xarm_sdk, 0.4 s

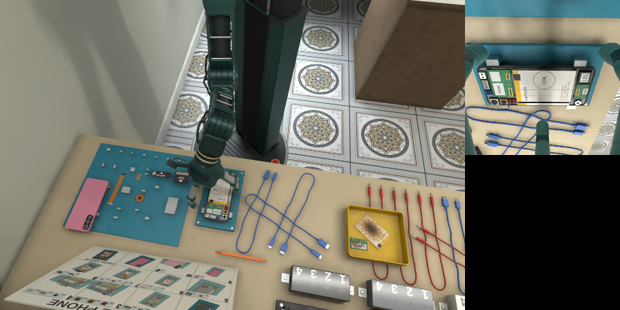R 379 281 61, -2 2 -100, -99 -15 2, 134, tips 0 -74 153, 66 38 153, -66 38 153. Base. Camera 546 582 860, -31 -37 -88, -75 67 -1
arm.set_servo_cartesian([378.6, 280.5, 60.5, 178.8, 1.5, -81.2])
arm.set_gripper_position(772)
arm.move_thumb(0.0, -73.7, 153.1)
arm.move_index(65.8, 38.0, 153.1)
arm.move_middle(-66.2, 38.2, 153.0)
base.move(0.0, 0.0, 0.0)

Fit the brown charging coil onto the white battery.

arm.set_servo_cartesian([415.8, 252.1, 57.1, 179.3, 1.3, -81.2])
arm.set_gripper_position(609)
arm.move_thumb(0.0, -64.3, 152.5)
arm.move_index(50.3, 28.8, 152.4)
arm.move_middle(-49.7, 29.0, 152.4)
